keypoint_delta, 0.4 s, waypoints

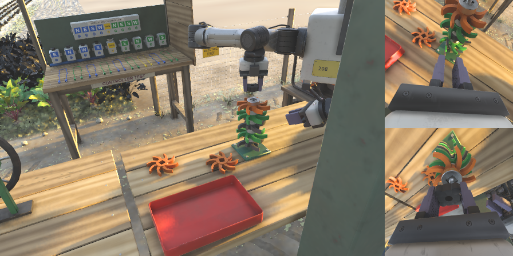R 194 405 926, 0 100 0, 99 0 -10, 41. L 307 469 797, -67 50 55, 63 0 78, 18. Base. Camera 1491, -3 52 85, 100 7 0

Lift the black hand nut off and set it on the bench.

R426498530514499517484500483 L427541558500500500500500500 B500500500
